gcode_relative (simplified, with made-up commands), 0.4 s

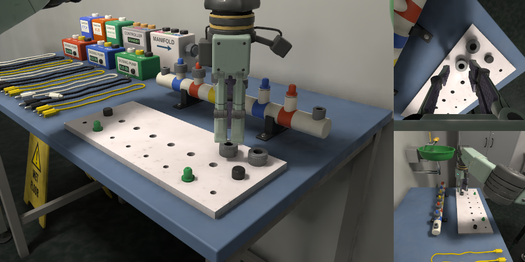R 645 -253 863, 0 0 -100, -75 -66 0, 42. Base. Camera 252 -593 1099, 62 66 -43, 72 -69 -2

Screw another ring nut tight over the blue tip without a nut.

G91 G1 X-2.8 Y-1.4 Z-1.0 A0.0 B0.0 C3.5 S41.9
